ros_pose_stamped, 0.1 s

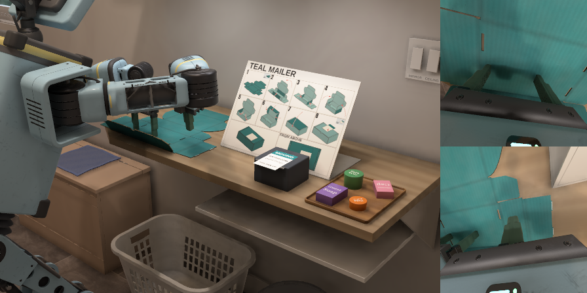R 563 -154 64, 21 10 -97, 4 -99 -10, 0. L 523 35 15, 1 0 -100, -1 -100 0, 92. Base. Camera -672 -1470 738, 67 64 -38, 68 -73 -2
right_pose: {position: {x: 0.5628, y: -0.1542, z: 0.0644}, orientation: {x: -0.993, y: -0.016, z: -0.107, w: 0.050}}
right_gripper: {position: 0.0000}
left_pose: {position: {x: 0.5229, y: 0.0346, z: 0.0147}, orientation: {x: 1.000, y: -0.003, z: 0.006, w: 0.001}}
left_gripper: {position: 0.0917}
base: {forward: 0.0000, left: 0.0000, turn_left: 0.000}

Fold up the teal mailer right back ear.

right_pose: {position: {x: 0.5977, y: -0.1747, z: 0.0456}, orientation: {x: -0.998, y: -0.010, z: -0.055, w: 0.025}}
left_pose: {position: {x: 0.5163, y: 0.0359, z: -0.0053}, orientation: {x: 1.000, y: -0.001, z: -0.008, w: 0.009}}
left_gripper: {position: 0.0920}
base: {forward: 0.0001, left: 0.0001, turn_left: 0.000}
